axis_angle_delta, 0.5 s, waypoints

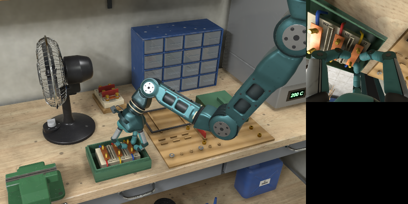R 520 93 55, 0 0 -100, -60 -80 0, 24, tips 0 -25 137, 14 8 137, -17 10 136. Base. Camera -69 836 833, 48 -70 -53, -82 -57 2

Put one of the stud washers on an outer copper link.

position: 0.0 0.0 0.0; gripper: 3.9; thumb: 0.0 -0.3 -0.1; index: 1.0 0.6 0.0; middle: -0.7 0.4 0.0
base: 0.0 0.0 0.0
